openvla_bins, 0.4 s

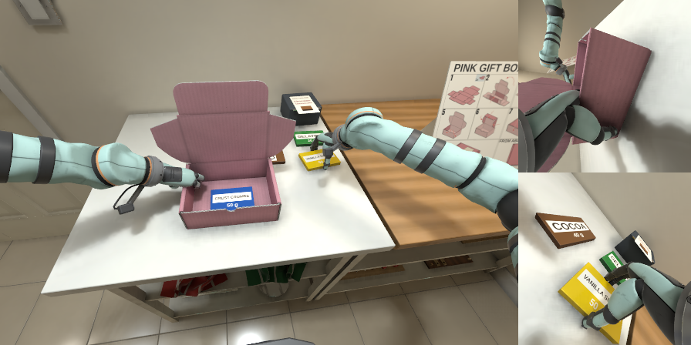R 187 -45 651, -3 67 74, -29 -72 64, 65, tips 13 2 105, 17 79 106, 3 79 105. L -177 31 558, 0 21 98, -100 7 -2, 5, tips 13 -28 104, 18 -45 105, 4 -46 104. Base. Head -8 38. Camera 1322, 2 -67 -74

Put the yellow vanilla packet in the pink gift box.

99 136 67 128 137 138 159 128 128 128 128 128 127 128 128 128 128 128 128 128 128 128 0 128 128 128 128 128 128 128 128 128 128 128 128 128 128
